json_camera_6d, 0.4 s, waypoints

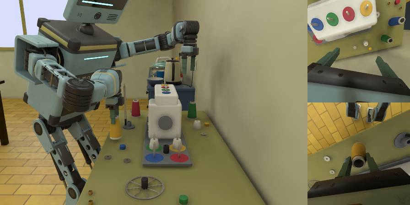R -188 84 1198, 0 96 28, 17 -27 95, 42. L 180 -169 1276, -1 96 27, 47 -24 85, 110. Base. Camera 517, 0 -96 -27
{"right": {"position": [-0.188, 0.084, 1.198], "rotation": [-0.986, -0.050, 0.162, 0.169, -0.271, 0.948], "gripper": 0.042}, "left": {"position": [0.180, -0.169, 1.276], "rotation": [-0.885, -0.130, 0.448, 0.466, -0.236, 0.853], "gripper": 0.110}, "base": [0.000, 0.000, 0.000]}

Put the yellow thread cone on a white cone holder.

{"right": {"position": [-0.093, 0.050, 1.079], "rotation": [-0.975, -0.064, 0.212, 0.222, -0.262, 0.939], "gripper": 0.032}, "left": {"position": [0.134, -0.215, 1.409], "rotation": [-0.942, -0.098, 0.321, 0.336, -0.250, 0.908], "gripper": 0.110}, "base": [0.000, 0.000, 0.000]}
